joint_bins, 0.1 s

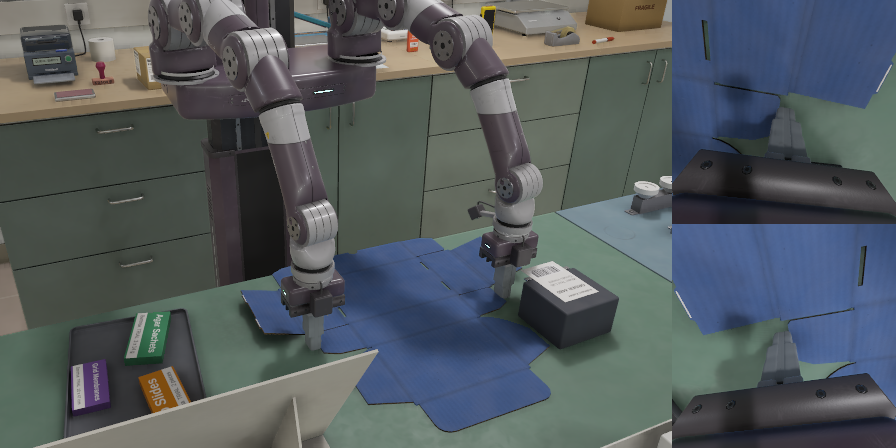R joints -10 79 14 56 -1 30 10, 535 -108 12, 1 -1 -100, -1 100 -1, 0. L joints 11 79 16 54 -1 32 -10, 535 283 12, 0 1 -100, 0 100 1, 0. Torso joints 822. Base. Camera 1343 -424 689, -81 36 -46, 40 92 1

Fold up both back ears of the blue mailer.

128 128 128 128 128 128 128 1 128 126 128 130 128 128 129 1 128 128 128 128
